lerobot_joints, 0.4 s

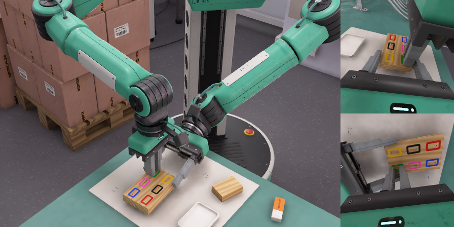R joints 75 42 -85 80 -100 83 -10, 676 -300 40, -1 0 -100, 74 -68 -1, 12. L joints 79 -10 -121 64 -10 -33 -62, 689 -281 31, 69 -64 -33, -68 -73 1, 72. Torso joints 618. Camera 1404 -353 751, -79 10 -60, 13 99 0
{"right_j1.pos": 75.4, "right_j2.pos": 42.5, "right_j3.pos": -85.1, "right_j4.pos": 79.8, "right_j5.pos": -99.6, "right_j6.pos": 83.3, "right_j7.pos": -9.9, "right_grip.pos": 10, "left_j1.pos": 78.8, "left_j2.pos": -10.3, "left_j3.pos": -120.7, "left_j4.pos": 64.5, "left_j5.pos": -10.4, "left_j6.pos": -33.1, "left_j7.pos": -62.2, "left_grip.pos": 65, "t1.pos": 618.4}

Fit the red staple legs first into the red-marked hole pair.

{"right_j1.pos": 75.5, "right_j2.pos": 42.4, "right_j3.pos": -84.9, "right_j4.pos": 79.1, "right_j5.pos": -99.3, "right_j6.pos": 83.3, "right_j7.pos": -10.6, "right_grip.pos": 5, "left_j1.pos": 78.6, "left_j2.pos": -10.6, "left_j3.pos": -121.3, "left_j4.pos": 63.8, "left_j5.pos": -9.7, "left_j6.pos": -32.8, "left_j7.pos": -62.6, "left_grip.pos": 56, "t1.pos": 618.4}
